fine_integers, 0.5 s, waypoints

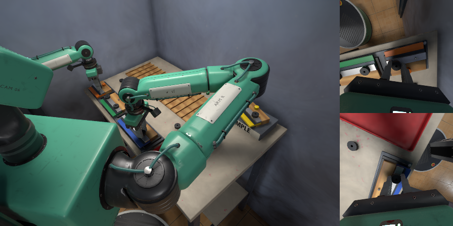R 367 -90 63, 0 0 -100, -99 13 0, 26. L 648 247 63, 0 0 -100, 90 44 0, 26. Base. Camera -114 -359 652, 70 21 -68, 21 -97 -9
36701,-9036,6270,-20660,23665,6,2574,64818,24685,6279,-16630,-26627,46,2586,0,0,0

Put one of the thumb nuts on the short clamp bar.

36700,-9043,5936,-20669,23665,1,1519,64860,24658,5880,-16646,-26651,33,1671,11,-8,3
